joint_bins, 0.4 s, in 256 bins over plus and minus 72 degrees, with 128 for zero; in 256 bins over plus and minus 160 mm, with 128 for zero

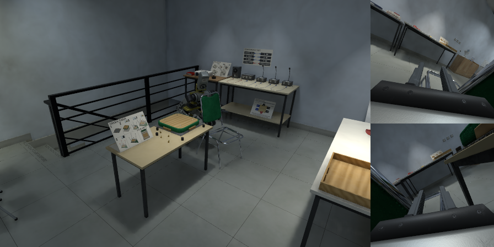R joints -53 1 14 135 -33 19 -120, 311 -269 567, 99 7 12, 10 -96 -26, 38. L joints -53 3 13 135 -25 18 -127, 311 269 567, 99 -7 12, -10 -96 26, 41. Torso joints 39. Base. Camera 2384 -2100 1720, -72 56 -40, 61 79 0

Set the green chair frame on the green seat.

128 128 128 128 128 128 128 89 128 128 128 128 128 128 128 96 119 128 128 128
